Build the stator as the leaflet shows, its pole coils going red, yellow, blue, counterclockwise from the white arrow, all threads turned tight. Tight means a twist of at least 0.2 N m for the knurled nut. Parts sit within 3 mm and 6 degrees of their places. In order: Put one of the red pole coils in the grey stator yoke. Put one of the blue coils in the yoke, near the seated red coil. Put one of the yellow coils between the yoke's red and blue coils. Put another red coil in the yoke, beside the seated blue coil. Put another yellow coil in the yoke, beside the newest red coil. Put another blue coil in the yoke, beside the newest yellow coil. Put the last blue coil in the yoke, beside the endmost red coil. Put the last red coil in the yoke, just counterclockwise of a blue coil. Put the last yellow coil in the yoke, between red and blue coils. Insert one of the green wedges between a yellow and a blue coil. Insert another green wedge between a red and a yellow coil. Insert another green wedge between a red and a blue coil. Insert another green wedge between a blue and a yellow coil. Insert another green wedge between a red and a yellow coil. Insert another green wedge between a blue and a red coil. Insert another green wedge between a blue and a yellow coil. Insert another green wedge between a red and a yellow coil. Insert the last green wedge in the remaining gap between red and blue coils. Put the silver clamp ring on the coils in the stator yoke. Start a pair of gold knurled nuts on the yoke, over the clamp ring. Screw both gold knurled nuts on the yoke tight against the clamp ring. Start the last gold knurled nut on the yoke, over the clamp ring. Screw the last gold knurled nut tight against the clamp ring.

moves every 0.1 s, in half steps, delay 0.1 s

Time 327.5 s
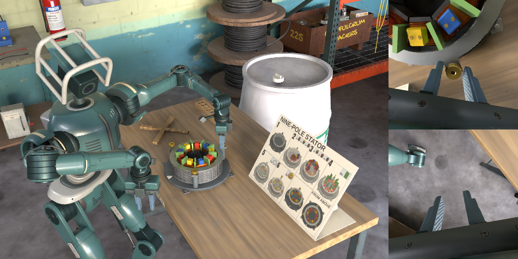C532 R441749522500600500599500488034e384668481 L515762634500600500515500599034e472704694

L499466502
L504438514500490500500
L510416531500478500526
L520410555500464500500
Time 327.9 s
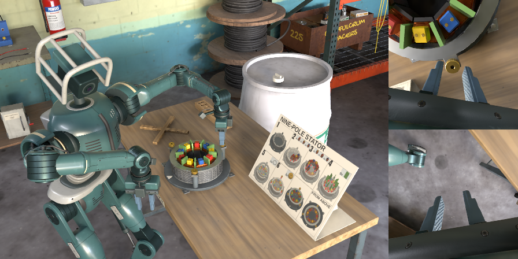C532 R441749522500600500599500488034e384669481 L516755635500600500513500599034e471703695

L526416576500456500500
L532428594500452500500
L534438599500452500500
L531454593500458500500
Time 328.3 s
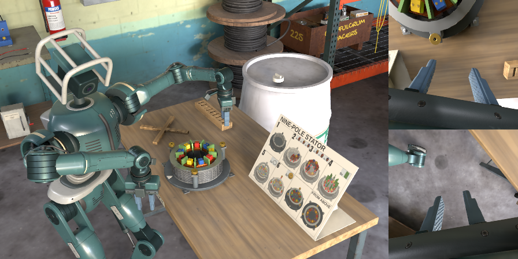C532 R441749522500600500599500488034e384669481 L520738650500600500483500599060e467703698

L528470582503466499500
L520490559503478499500
L513504537502488501500
L506508517500494500500
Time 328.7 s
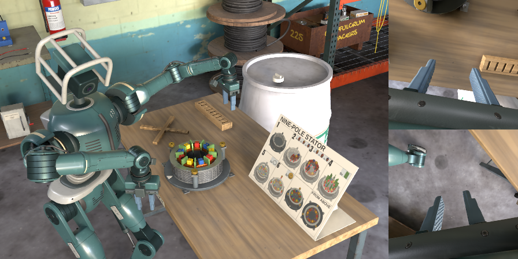C532 R441749522500600500599500488034e384669481 L525731666500600500461500592060e464703700

hold
hold
L500500500
hold
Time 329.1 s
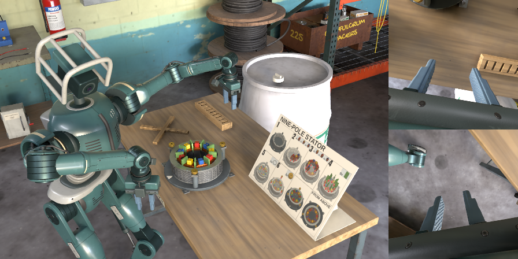C532 R441749522500600500599500488034e384669481 L526732669500600500457500590060e464703701

hold
hold
hold
hold
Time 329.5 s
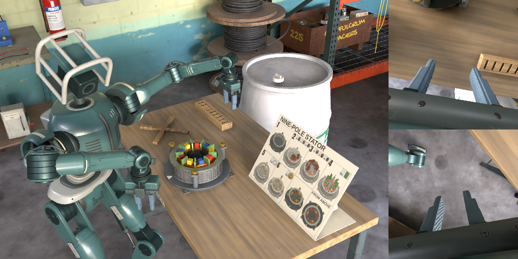C532 R441749522500600500599500488034e384669481 L526732669500600500457500590060e464703701

hold
hold
hold
hold
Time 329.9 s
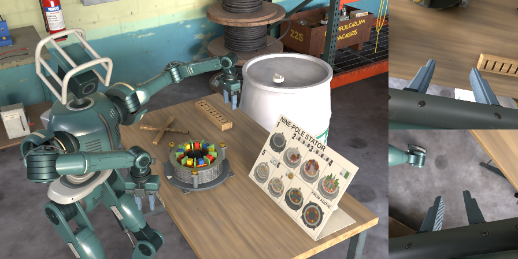C532 R441749522500600500599500488034e384669481 L526732669500600500457500590060e464703701

done
